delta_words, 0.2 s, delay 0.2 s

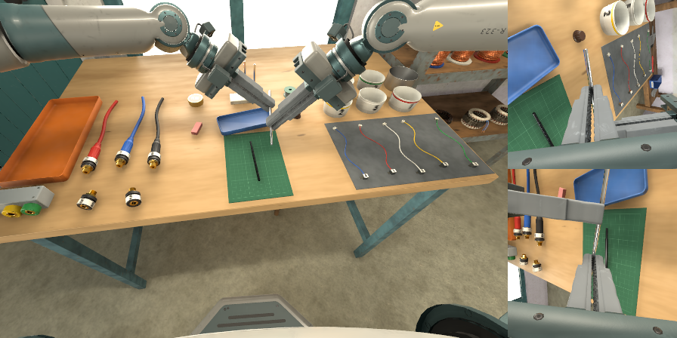R 45 342 398, -64 76 1, 76 64 -2, 4. L 35 344 468, 76 64 -1, 64 -76 -1, 5. Camera 452, 0 79 61, 100 0 0

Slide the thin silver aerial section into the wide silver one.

R right 1 away 9 tipaway 0 close 4 L right 0 tipaway 0 close 5
